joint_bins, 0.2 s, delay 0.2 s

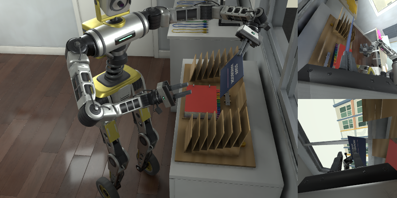R joints 60 26 -106 110 -71 -64 28, 433 65 1063, 71 61 36, 31 20 -93, 30. L joints 81 67 -70 68 -42 86 -34, 502 343 1142, 17 -82 -55, -66 -51 55, 2. Torso joints 468. Base. Camera 1175 -778 1894, -60 51 -62, 67 74 -5

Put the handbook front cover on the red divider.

128 128 128 128 129 128 128 70 123 124 128 125 144 136 143 0 128 128 128 128
